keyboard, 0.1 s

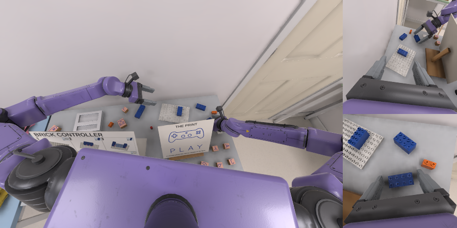R 231 703 294, -30 81 50, 86 0 52, 90. L -100 536 362, 78 61 15, 19 0 -98, 72. Base. Head 8 64. Camera 727, 0 90 44, 100 0 0

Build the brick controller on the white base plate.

R> x40
